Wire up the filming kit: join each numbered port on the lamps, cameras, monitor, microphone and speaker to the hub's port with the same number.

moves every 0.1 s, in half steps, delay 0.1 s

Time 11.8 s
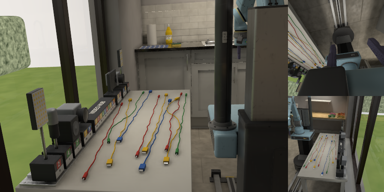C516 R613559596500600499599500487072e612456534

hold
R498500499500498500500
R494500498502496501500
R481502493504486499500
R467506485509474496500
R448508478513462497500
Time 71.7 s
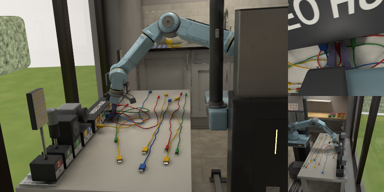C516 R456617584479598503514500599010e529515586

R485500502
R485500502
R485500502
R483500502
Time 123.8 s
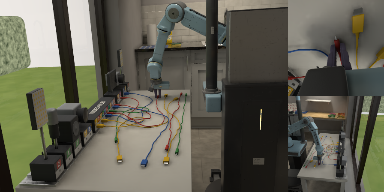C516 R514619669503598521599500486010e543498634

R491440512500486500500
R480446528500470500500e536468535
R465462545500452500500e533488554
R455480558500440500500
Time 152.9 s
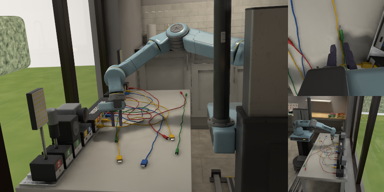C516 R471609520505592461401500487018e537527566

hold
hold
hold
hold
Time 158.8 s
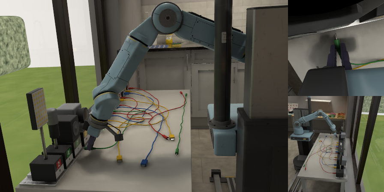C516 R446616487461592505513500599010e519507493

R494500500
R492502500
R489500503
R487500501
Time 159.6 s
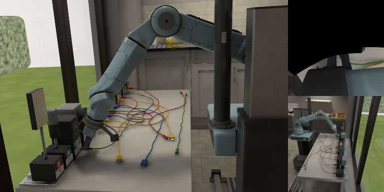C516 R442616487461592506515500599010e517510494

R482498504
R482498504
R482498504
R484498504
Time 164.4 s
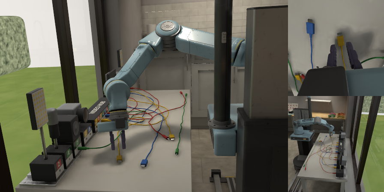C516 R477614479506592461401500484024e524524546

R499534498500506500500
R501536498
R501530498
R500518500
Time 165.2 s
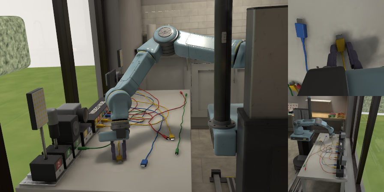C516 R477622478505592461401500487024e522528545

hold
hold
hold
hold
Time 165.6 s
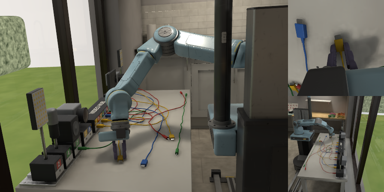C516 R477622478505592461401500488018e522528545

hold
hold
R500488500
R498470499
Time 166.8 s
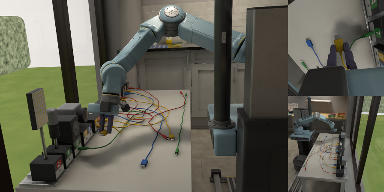C516 R463598481482592466411500546017e527508539

R452506539500570500500
R456508548500570500500
R463512552499572502500
R473520553500572500500
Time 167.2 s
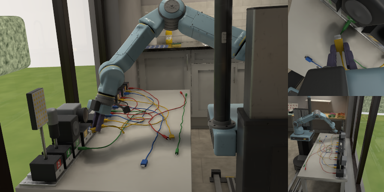C516 R452601493465592481453500588017e527501529

R485530550500570500500
R488540551500568500500
R493542548500562500500
R494544546500554500500
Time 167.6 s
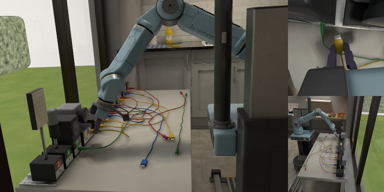C516 R450609504461592500501501600017e523500514

R493542533502534501500
R491538518502518501500
R492526508
R495514503
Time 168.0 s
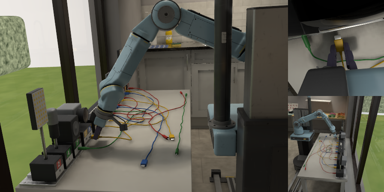C516 R448616508461592505513500599017e520505508

R500506500
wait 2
R500500500
hold
R498500501501502498500
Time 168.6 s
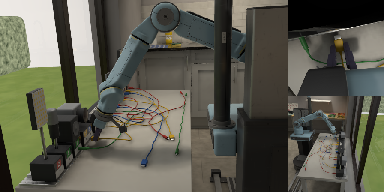C516 R448617507461592505513500599017e519506508

R496502501
R494502500
R491500502498502499500
R487498501
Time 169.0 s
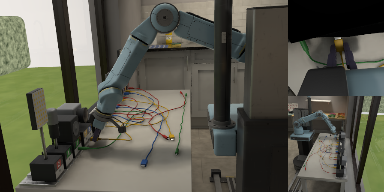C516 R447617508462592506515500599017e519507509

R485500502
R487500503
R487500503
R484500504
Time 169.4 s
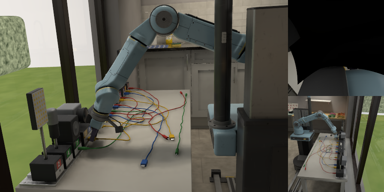C516 R445617508462593505515500599017e518509510

R481500503
R481500503
hold
hold
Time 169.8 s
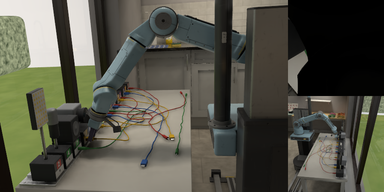C516 R443617508463593505515500599017e518510511

R491500502
R498500501
R502500501
hold
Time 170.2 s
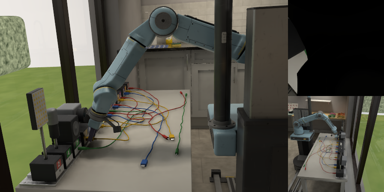C516 R443617508462592505515501599017e518510510

R502500501
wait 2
R502500501500500500510
R502500501500500500507
hold
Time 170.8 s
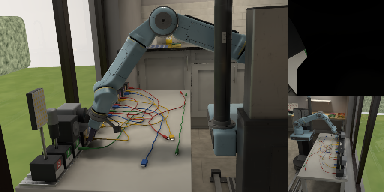C516 R443617508462592505515501599026e518510510

hold
R504494501
R506482500
R508468500
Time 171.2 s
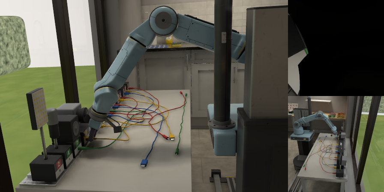C516 R444615508462592505515501599025e519508510

R513458499502496499500
R525460498501486498500
R537468502499472498500
R552480508501456496493
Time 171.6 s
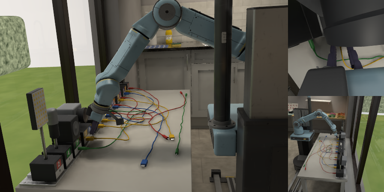C516 R448608508462593503507500600025e524500515

R564494509502442494500
R574502511502436494500
R577504514502432494500
R577504513502430494500
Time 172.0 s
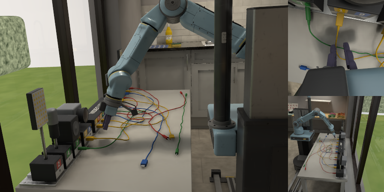C516 R463606510468594489465499594018e532497535

R579506515502428494500
R581506515503430495500
R581506514505430495500
R579504515505430495500
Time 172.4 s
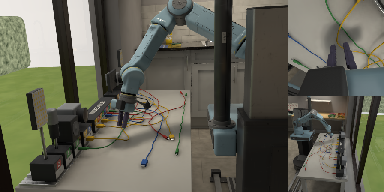C516 R482607513483596476418499557018e541500554

R580506517505430495500
R580506517505430497500
R581504515505430497500
R578504517506430500500
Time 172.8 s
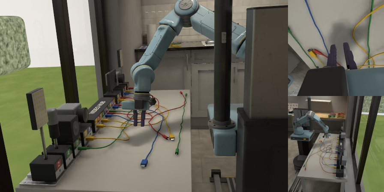C516 R500608516498597475400500507018e549502563

R576504516506432500500e528498526
R568506516504438499500
R555510513504450499500
R537516508504466501500
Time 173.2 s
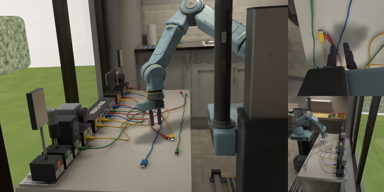C516 R513609519508598479406500465018e553501567

R519518505502482501500
R508520502
R502516501
R500510500500500500500
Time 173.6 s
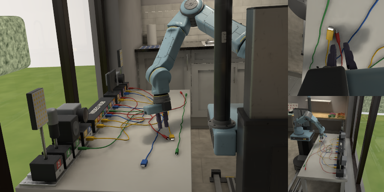C516 R517613520510598482412500453018e552503568

R500504500
hold
hold
R502508501
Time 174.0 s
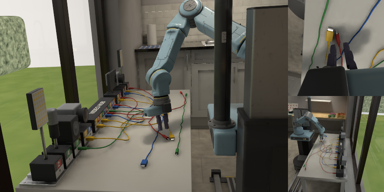C516 R517613520510598482412500453018e552503568

R504518501
R504530501500498500500
R502538501
R501534498
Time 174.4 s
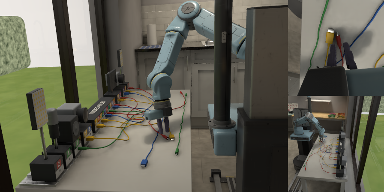C516 R518620520510598482412500453018e549507568

R500522500
R500520500
R500520500498500499482
hold
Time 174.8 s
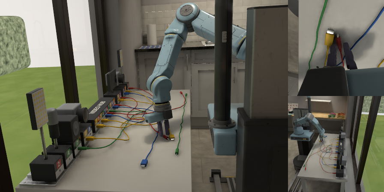C516 R518620520511598481412501453012e549508568

hold
hold
hold
hold
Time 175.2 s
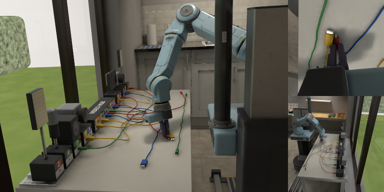C516 R518620520510598481412500453003e549508568

hold
hold
hold
R504522501501500498515
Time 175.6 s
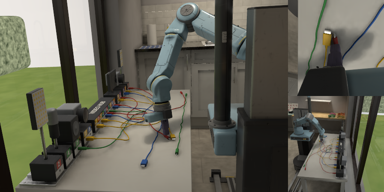C516 R518620520509598482412499453000e549507568

hold
hold
hold
hold
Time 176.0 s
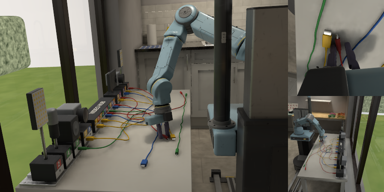C516 R518622520510598482412500453021e548509568

hold
hold
R500492500
R500482500
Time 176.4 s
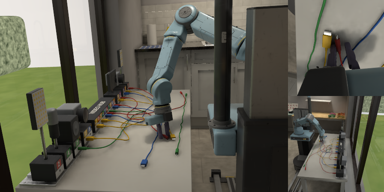C516 R518621520510598482412500453021e548509568

R500472500
R500466500
R500470500
R500478500
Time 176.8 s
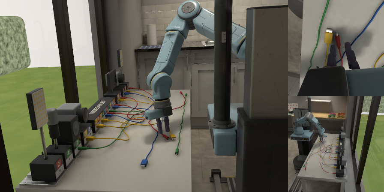C516 R518615520510598482412500453021e551504567

hold
hold
hold
R500500500
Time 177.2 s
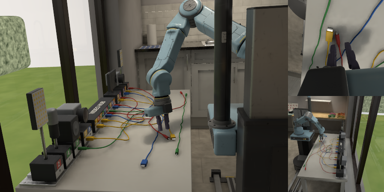C516 R518614520510598482412500453021e552503567

hold
hold
hold
hold
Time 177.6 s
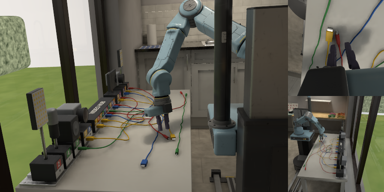C516 R518614520510598482412500453021e552503567

hold
R502508501500502500497
R504518501500504500500
R504530501
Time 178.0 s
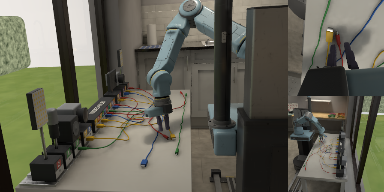C516 R519616520510598482411500454018e551504568

R504536501500502500500
R502534501
R500524500
R500522500
